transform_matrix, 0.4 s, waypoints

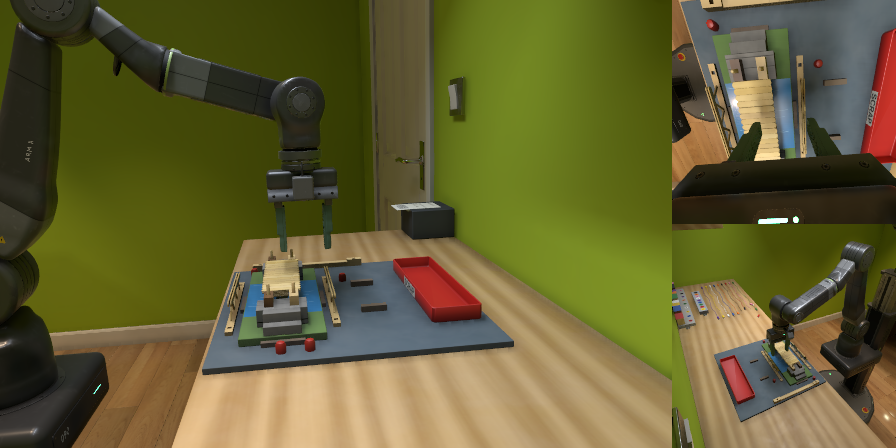R 555 13 956, 0 0 -100, 100 0 0, 61. Base. Camera 529 -765 1148, 10 97 -21, 99 -11 -4
matrix: 0.003 1.000 0.001 0.555 1.000 -0.003 -0.002 0.013 -0.002 0.001 -1.000 0.956; gripper: 0.061
base: 0.000 0.000 0.000

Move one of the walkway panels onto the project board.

matrix: 0.003 1.000 -0.003 0.513 1.000 -0.003 0.000 0.055 0.000 -0.003 -1.000 0.939; gripper: 0.068
